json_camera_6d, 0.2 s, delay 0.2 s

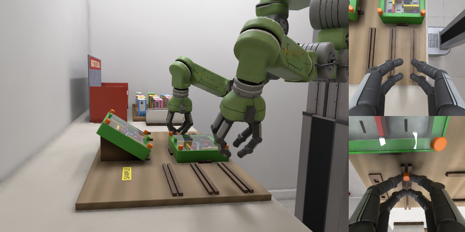R 14 60 1132, -6 92 39, -99 0 -15, 13, tips 18 -15 147, 18 14 147, -18 7 147, -18 -7 147. L 137 74 672, -8 83 55, 99 0 15, 16, tips 18 16 146, 18 -16 146, -18 -16 146, -18 15 147. Base. Camera 277, 2 -99 -15
{"right": {"position": [0.014, 0.060, 1.132], "rotation": [0.139, 0.396, -0.908, -0.989, 0.001, -0.151], "gripper": 0.013, "thumb": [0.018, -0.015, 0.147], "index": [0.018, 0.014, 0.147], "middle": [-0.018, 0.007, 0.147], "ring": [-0.018, -0.007, 0.147]}, "left": {"position": [0.137, 0.074, 0.672], "rotation": [-0.124, -0.552, 0.825, 0.989, 0.002, 0.151], "gripper": 0.016, "thumb": [0.018, 0.016, 0.146], "index": [0.018, -0.016, 0.146], "middle": [-0.018, -0.016, 0.146], "ring": [-0.018, 0.015, 0.147]}, "base": [0.000, 0.000, 0.000]}

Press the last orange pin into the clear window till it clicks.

{"right": {"position": [0.014, 0.060, 1.132], "rotation": [0.139, 0.396, -0.907, -0.989, 0.001, -0.151], "gripper": 0.000, "thumb": [0.018, 0.004, 0.139], "index": [0.018, -0.014, 0.133], "middle": [-0.018, -0.015, 0.133], "ring": [-0.018, 0.015, 0.133]}, "left": {"position": [0.137, 0.074, 0.672], "rotation": [-0.124, -0.551, 0.825, 0.989, 0.002, 0.151], "gripper": 0.015, "thumb": [0.018, 0.016, 0.146], "index": [0.018, -0.016, 0.146], "middle": [-0.018, -0.016, 0.146], "ring": [-0.018, 0.015, 0.146]}, "base": [0.000, 0.000, 0.000]}
